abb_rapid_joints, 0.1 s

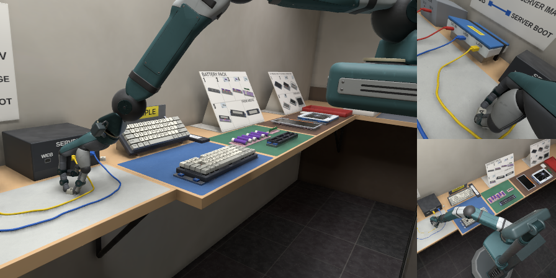R joints -35 75 71 -6 24, 612 426 835, -7 25 -97, 96 29 1, 5, tips 15 32 124, 16 59 126, 6 44 72. Torso joints 770. Camera -23 775 1138, 56 -79 -25, -80 -59 6
MoveAbsJ [-35.4,75.1,71.0,-5.8,23.6], vmax, fine, tool0;
g_MoveTo 5.1;
Set_thumb [15.0,31.6,124.1];
Set_index [15.6,59.4,125.5];
Set_middle [6.5,44.0,72.1];
Set_torso [770.1];

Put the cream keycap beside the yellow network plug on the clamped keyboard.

MoveAbsJ [-34.9,75.1,75.7,-15.4,38.8], vmax, fine, tool0;
g_MoveTo 2.1;
Set_thumb [14.9,34.0,124.4];
Set_index [15.2,57.5,125.5];
Set_middle [6.4,43.9,71.8];
